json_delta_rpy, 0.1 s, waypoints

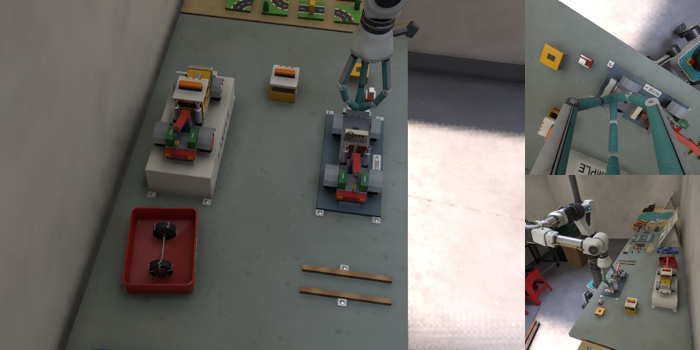R 523 -381 77, 1 0 -100, -26 97 0, 0, tips 0 -3 199, 5 3 199, -3 4 199. Camera 372 553 1016, 22 -58 -79, -92 -39 3

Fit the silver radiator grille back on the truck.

{"arm": {"position": {"x": -0.5, "y": -1.8, "z": 0.3}, "rotation": {"roll": -0.1, "pitch": 0.1, "yaw": 0.0}, "grip": 0.09, "thumb": {"thumb_x": 0.0, "thumb_y": 14.8, "thumb_z": -6.6}, "index": {"index_x": -18.2, "index_y": -10.0, "index_z": -8.4}, "middle": {"middle_x": 18.0, "middle_y": -12.7, "middle_z": -8.5}}}
